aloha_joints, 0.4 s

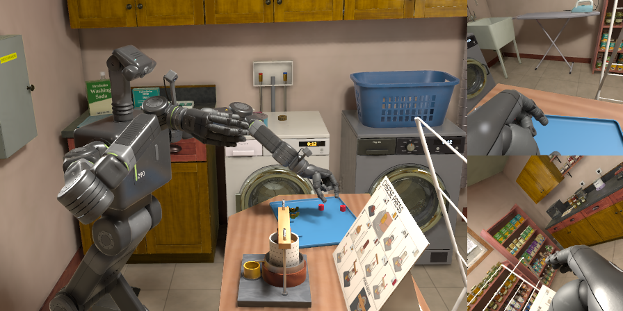R joints 98 50 -59 131 -145 93 -30, 475 -159 524, 80 57 -16, 59 -81 4, 96, tips 15 -12 123, 21 106 124, 4 106 125, -13 107 122, -28 104 102. L joints 79 70 -95 104 31 -59 126, 549 408 109, 47 -23 -85, -51 -86 -5, 26, tips 15 -18 124, 16 -75 126, 6 -44 75, -10 -40 66, -21 -39 60. Torso joints 347. Base. Camera 1035 -1310 874, -42 85 -32, 90 44 -3
[1.379, 1.214, -1.654, 1.815, 0.545, -1.037, 2.195, 0.27, 0.015, -0.018, 0.124, 0.016, -0.075, 0.126, 0.006, -0.044, 0.075, -0.010, -0.040, 0.066, -0.021, -0.039, 0.060, 1.714, 0.873, -1.026, 2.293, -2.527, 1.622, -0.527, 1.00, 0.015, -0.012, 0.123, 0.021, 0.106, 0.124, 0.004, 0.106, 0.125, -0.013, 0.107, 0.122, -0.028, 0.104, 0.102, 0.347, 0.000, 0.000, 0.000]

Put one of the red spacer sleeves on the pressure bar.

[1.231, 1.430, -1.651, 1.827, 0.403, -0.830, 2.401, 0.27, 0.015, -0.018, 0.124, 0.015, -0.075, 0.126, 0.006, -0.044, 0.074, -0.010, -0.040, 0.066, -0.021, -0.038, 0.059, 1.715, 0.872, -1.026, 2.292, -2.527, 1.623, -0.527, 1.00, 0.015, -0.012, 0.123, 0.021, 0.106, 0.124, 0.004, 0.106, 0.125, -0.013, 0.107, 0.122, -0.028, 0.104, 0.102, 0.347, 0.000, 0.000, 0.000]
